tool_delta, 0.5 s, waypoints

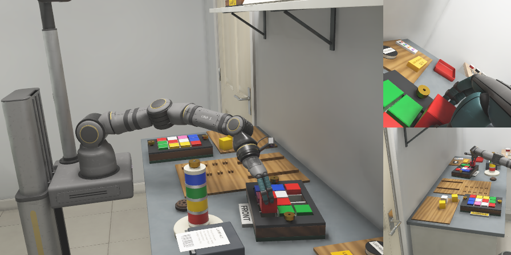R 170 488 958, 23 95 -21, -2 -21 -98, 37, tips 13 13 104, 18 62 105, 4 62 105. Base. Camera 1493, -2 28 96, 100 7 0

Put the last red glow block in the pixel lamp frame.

R491492535500500500485t501515497i500491498m500495498 B500500500
